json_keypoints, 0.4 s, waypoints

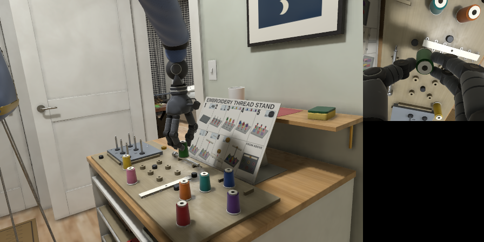R 703 -298 150, 0 0 -100, -94 -34 0, 24, tips 0 -24 176, 15 22 178, -15 23 177. Camera 343 -1099 422, 40 89 -21, 90 -42 -8
{"arm": {"points": [703.3, -297.4, 269.7, 723.7, -290.2, 149.7, 682.5, -305.1, 149.8], "thumb": [0.0, -23.8, 175.7], "index": [15.2, 22.3, 177.6], "middle": [-15.2, 22.7, 177.5]}}

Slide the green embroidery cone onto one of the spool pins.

{"arm": {"points": [683.3, -196.8, 296.5, 694.9, -190.7, 176.4, 669.4, -203.7, 176.7], "thumb": [0.0, -10.8, 170.7], "index": [15.2, 11.3, 174.6], "middle": [-15.2, 11.7, 174.5]}}
